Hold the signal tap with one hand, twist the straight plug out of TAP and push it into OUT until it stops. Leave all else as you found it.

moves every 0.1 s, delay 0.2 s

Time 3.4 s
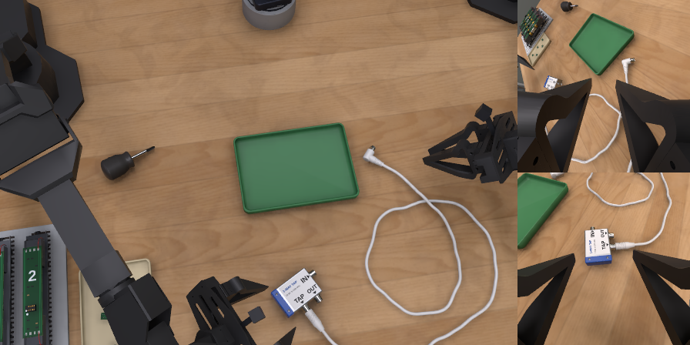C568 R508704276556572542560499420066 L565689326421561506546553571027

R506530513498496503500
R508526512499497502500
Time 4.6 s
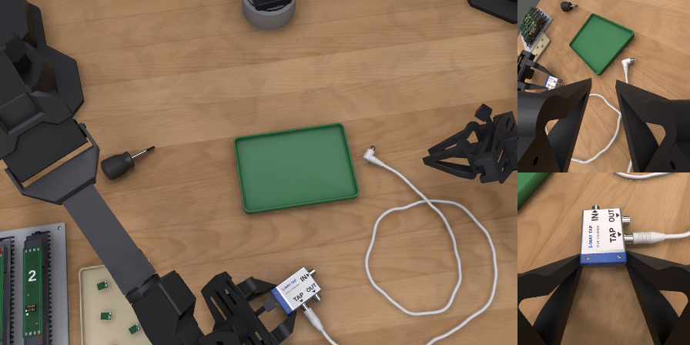C568 R511719281551575543564501423044 L565689326421561506546553571027

R503496500499500499490
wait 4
R506478501497498497500 L496497498
R510462506496496495500 L495501498498500501500
R516454520497491494500 L493505498
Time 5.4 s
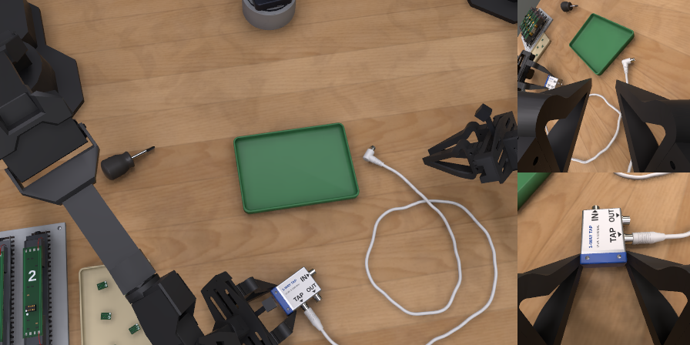C568 R511719281551575543564501423044 L565689326421561506546553571027

R523449535498487493500 L491507499
R529452545498486492500 L490508500
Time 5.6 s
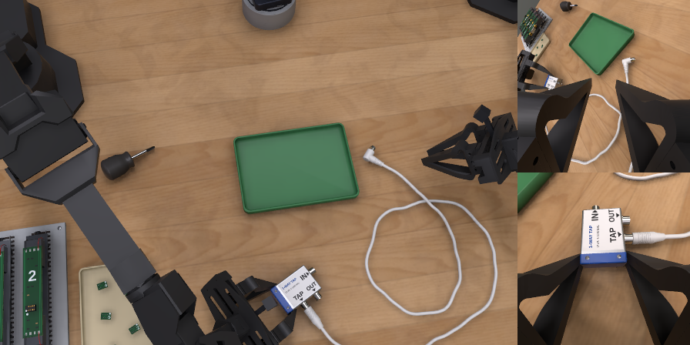C568 R511718282550574544565502424044 L564690326421561505546554571027

R532458549498487492500 L489508500
R532463550498489493500 L488509500
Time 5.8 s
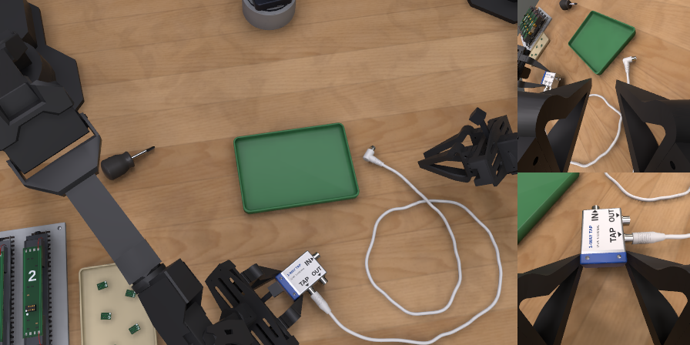C568 R515712290548573549571500430044 L563692326421561505546554571027

R530466549499490493500 L488509500
R530468548499491493500 L488508500
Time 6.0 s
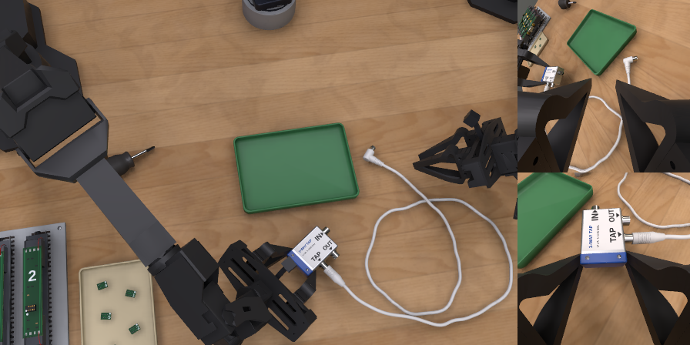C568 R518711296546572552575500434044 L562693326421561505546554571027

R531470548499492493500 L488507500
R532471549499493493500 L487507500
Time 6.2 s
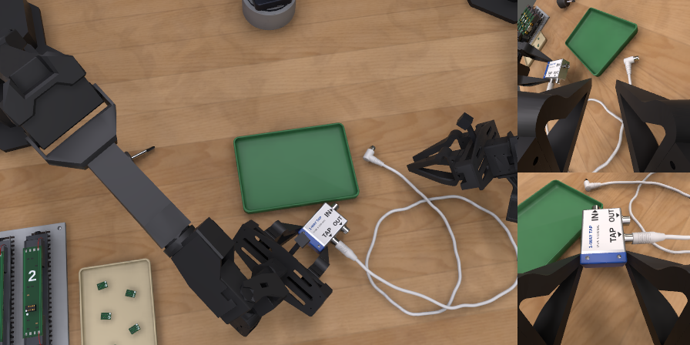C568 R523709306544571556579499439044 L560696326421561505546554571027

R531473550499494494500 L487507501
R528479545499495495500 L487505500
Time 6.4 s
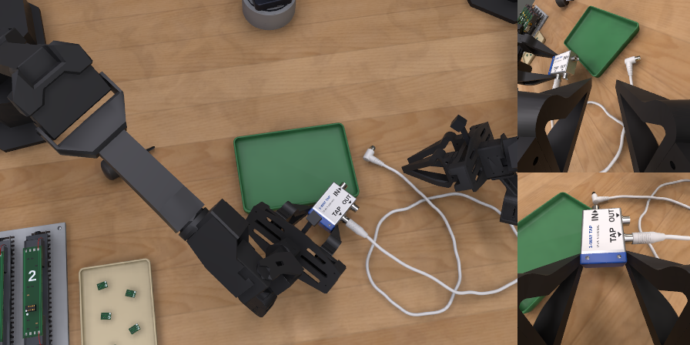C568 R527708314542570558582499442044 L558698326421561505546554571027

R524484538500496495500 L489503500
R519486527 L491501499
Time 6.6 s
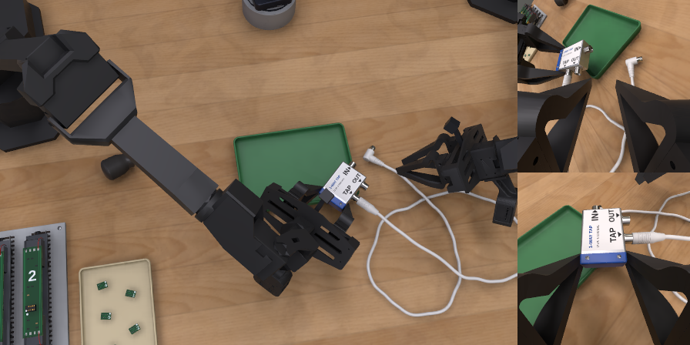C568 R532708322540569560584499445044 L556699326421561505546554571027

R515487517 L493498498498500500500
R510488508
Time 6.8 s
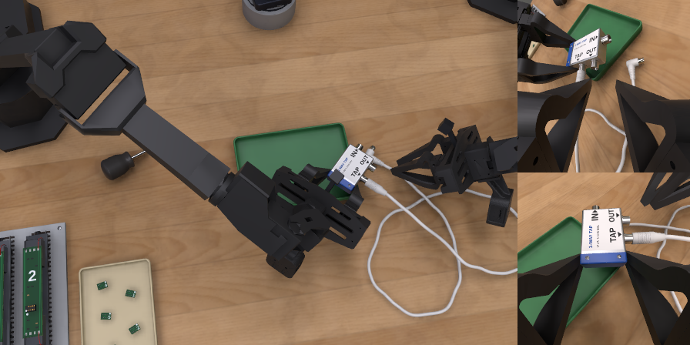C568 R535708328540568561585498447044 L555700326421561505546553571027

R507487504499500497500
hold
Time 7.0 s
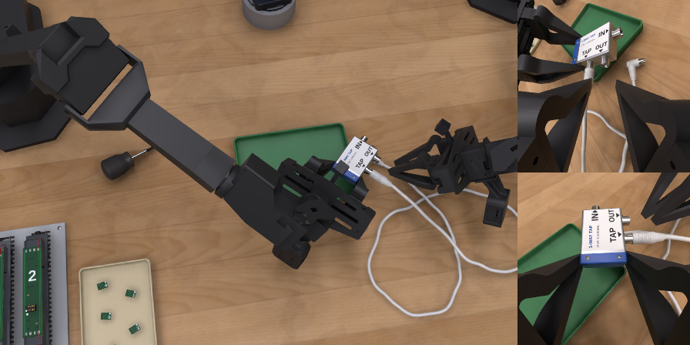C568 R536708330540568561585498447044 L554701326421561505546553571027

hold
L495492493499501502500
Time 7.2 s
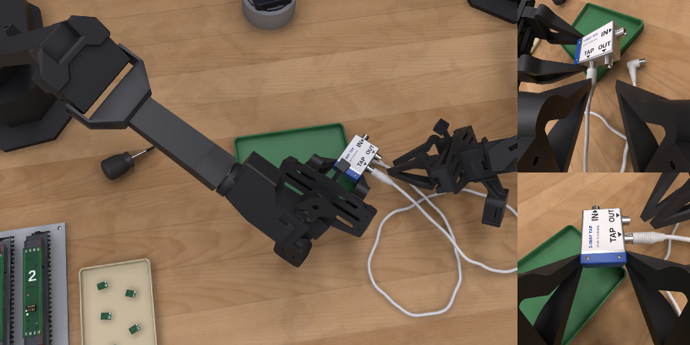C568 R536708330540568561585498447044 L554701326421561505546553571027

L491490489499502504500
L486490487499504505500
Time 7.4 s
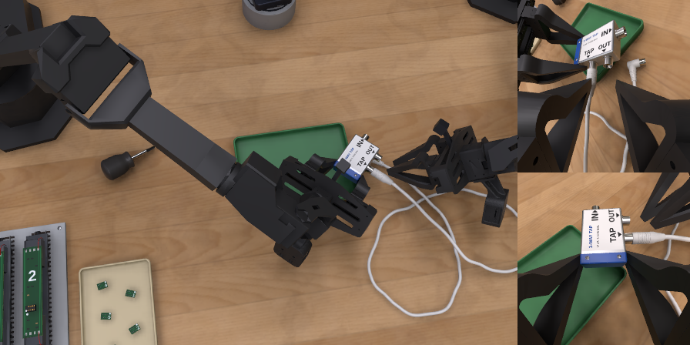C568 R536708330540568561585498447044 L554701326421561505546553571027

L482492488499504505500
L482495490499503504500
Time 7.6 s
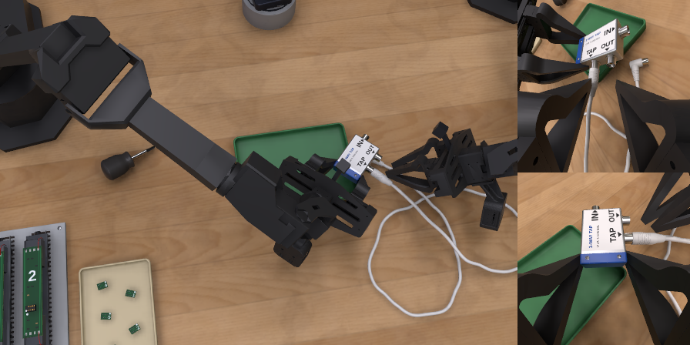C568 R536708330540568561585498447044 L553701325420560507546554570027

L483497493
L487496494
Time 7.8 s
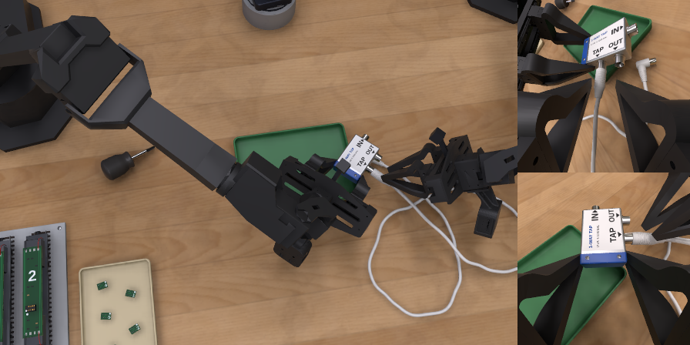C568 R536708330540568561585498447044 L550701323419558509547554570027

L491494495498500502473
L494493495
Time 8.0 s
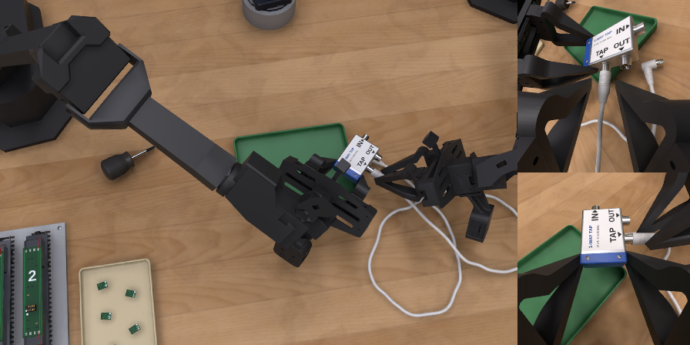C568 R536708330540568561585498447044 L548702323419558510547554569027

hold
hold
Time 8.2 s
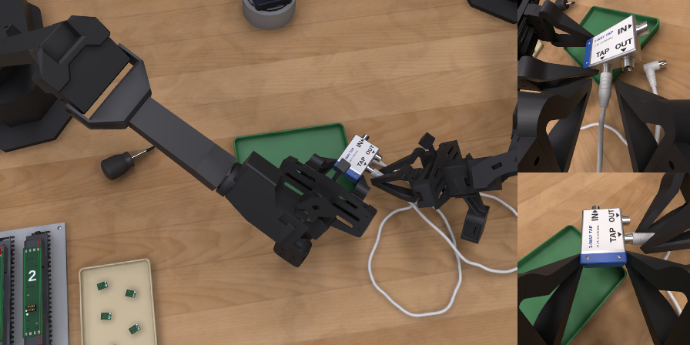C568 R536708330540568561585498447044 L548703323419558510547554570018

hold
hold
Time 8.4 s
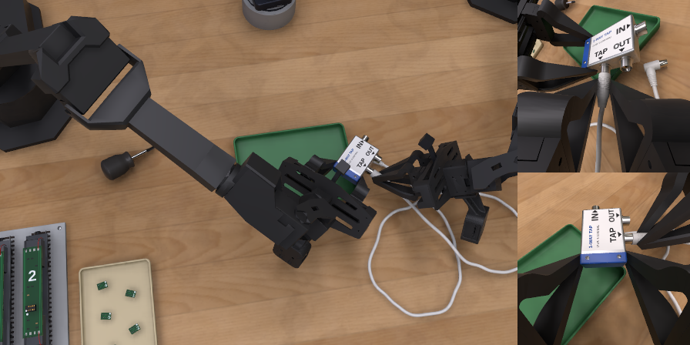C568 R536708329540568561585498447044 L548703323419558510547554569012

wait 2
R505488503 L500490494502500498500
R504489504500498497500 L504490492507499494500
R504489507 L508491490512498490500
